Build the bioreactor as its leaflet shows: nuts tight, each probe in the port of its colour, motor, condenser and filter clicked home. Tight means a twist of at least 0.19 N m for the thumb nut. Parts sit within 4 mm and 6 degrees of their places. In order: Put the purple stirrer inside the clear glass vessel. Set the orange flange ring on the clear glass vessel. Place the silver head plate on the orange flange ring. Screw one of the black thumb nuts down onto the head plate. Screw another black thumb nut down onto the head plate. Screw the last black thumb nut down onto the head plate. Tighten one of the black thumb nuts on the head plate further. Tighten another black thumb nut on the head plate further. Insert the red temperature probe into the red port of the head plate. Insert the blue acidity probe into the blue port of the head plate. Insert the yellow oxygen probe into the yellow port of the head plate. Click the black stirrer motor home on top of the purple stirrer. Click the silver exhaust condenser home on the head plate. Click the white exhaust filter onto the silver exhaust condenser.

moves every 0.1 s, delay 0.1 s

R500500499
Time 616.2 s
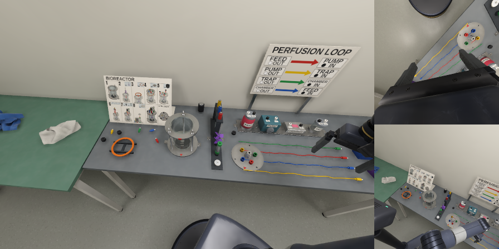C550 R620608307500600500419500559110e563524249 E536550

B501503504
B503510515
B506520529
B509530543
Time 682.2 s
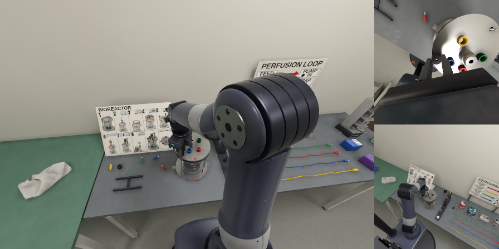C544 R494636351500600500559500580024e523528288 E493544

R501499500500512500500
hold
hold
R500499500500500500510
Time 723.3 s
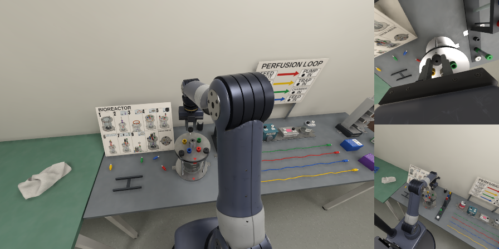C544 R505631383500600500600500502024e523536308 E493544

R499509501
R500509500
R501508499
R501508499
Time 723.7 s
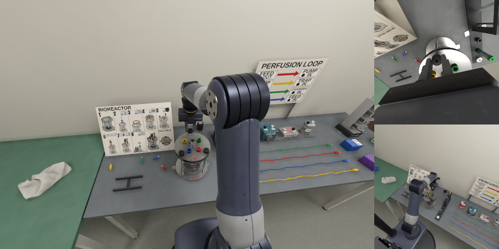C544 R504635384500600500600500502025e522537310 E493544

hold
R500502500
hold
hold
R500502500500517501500
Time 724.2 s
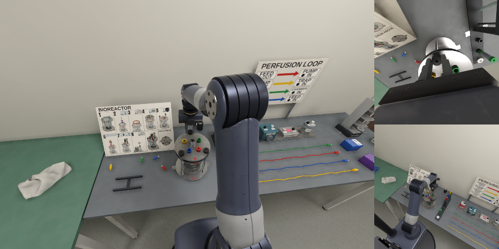C544 R504636384500600500600500502025e522537311 E493544

R500502500500535501500
R500502500500547500500
R500502500500553500500
R500502500500556500500
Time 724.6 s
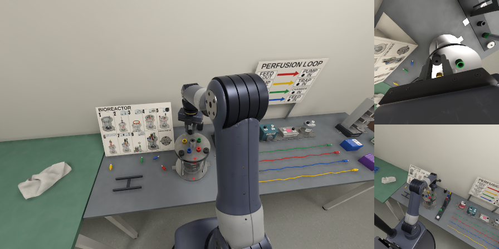C544 R504636384500600500592500460025e522537311 E493544

R500502500500556500500
R499502500500557500500
R499502501500557500500
R499502501500557500500
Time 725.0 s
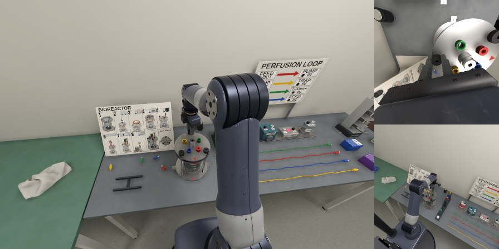C544 R504636383500600500532500405025e522537311 E493544

R499502501500556500500
R499502501500556500500
R499502501500557500500
R499502502500557500500
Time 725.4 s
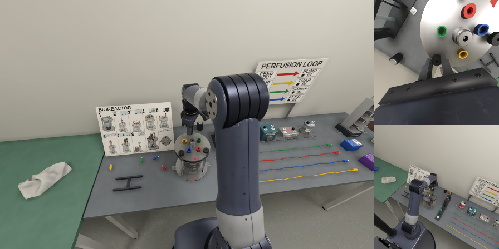C544 R504636383500600500451500413025e522537311 E493544

R499502502500557500500
R499502502501556500500
R500502502501555500500
R500502502501556500500
